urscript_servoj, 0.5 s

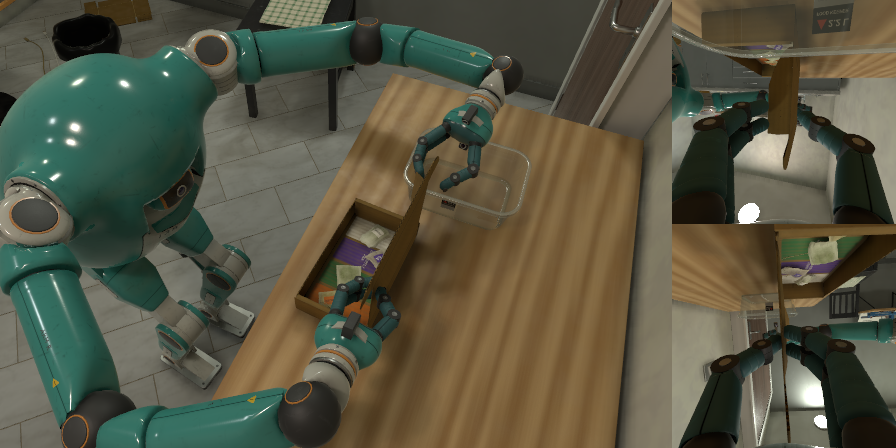R joints 94 55 -33 74 -51 76 33, 602 -60 139, -8 93 -36, -100 -8 1, 0, tips 0 -9 144, 12 7 144, -12 7 146. L joints 100 70 -51 60 -27 90 11, 596 196 140, -15 -93 -34, 99 -16 1, 33, tips 0 25 145, 12 -24 146, -12 -24 147. Torso joints 335. Base. Camera 717 -402 818, -27 51 -82, 88 47 1
servoj([1.6426, 0.9617, -0.5717, 1.2990, -0.8932, 1.3212, 0.5739]) # right
rq_move(255) # right
set_thumb([0.000, -0.009, 0.144]) # right
set_index([0.012, 0.007, 0.144]) # right
set_middle([-0.012, 0.007, 0.146]) # right
servoj([1.7442, 1.2175, -0.8987, 1.0547, -0.4746, 1.5670, 0.1861]) # left
rq_move(189) # left
set_thumb([0.000, 0.025, 0.145]) # left
set_index([0.012, -0.024, 0.146]) # left
set_middle([-0.012, -0.024, 0.147]) # left
set_torso([0.335])
set_base([0.000, 0.000, 0.0000])

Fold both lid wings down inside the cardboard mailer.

set_thumb([0.000, 0.004, 0.138]) # right
set_index([0.012, -0.004, 0.140]) # right
set_middle([-0.012, -0.006, 0.140]) # right
servoj([1.7680, 1.1791, -0.9059, 1.0126, -0.4892, 1.5833, 0.1834]) # left
set_middle([-0.012, -0.024, 0.146]) # left
set_base([0.000, 0.000, 0.0001])
